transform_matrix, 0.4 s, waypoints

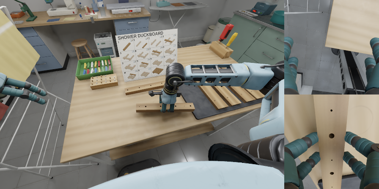R 372 -206 75, 0 -1 -100, 97 -23 0, 33, tips 19 -24 130, 19 25 131, -19 25 131, -19 -25 131. L 390 320 273, 0 0 -100, 20 -98 0, 112, tips 19 66 131, 19 -66 131, -19 -66 131, -19 66 131. Base. Head -14 53. Camera 126 -18 552, 59 -15 -80, -25 -97 0
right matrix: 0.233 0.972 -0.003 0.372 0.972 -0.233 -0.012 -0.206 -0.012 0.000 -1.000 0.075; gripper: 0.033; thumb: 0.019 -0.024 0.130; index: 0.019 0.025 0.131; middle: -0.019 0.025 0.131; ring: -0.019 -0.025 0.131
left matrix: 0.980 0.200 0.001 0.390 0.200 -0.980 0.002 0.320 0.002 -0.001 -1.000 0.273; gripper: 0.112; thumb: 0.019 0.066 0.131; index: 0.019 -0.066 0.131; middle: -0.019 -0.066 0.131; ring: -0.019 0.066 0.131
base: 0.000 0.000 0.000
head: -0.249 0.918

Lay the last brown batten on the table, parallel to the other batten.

right matrix: -0.011 1.000 0.000 0.352 1.000 0.011 -0.002 -0.169 -0.002 0.000 -1.000 0.057; gripper: 0.018; thumb: 0.019 0.005 0.116; index: 0.019 -0.019 0.104; middle: -0.019 -0.019 0.105; ring: -0.019 0.018 0.106
left matrix: 0.980 0.200 0.002 0.390 0.200 -0.980 0.001 0.320 0.002 -0.001 -1.000 0.273
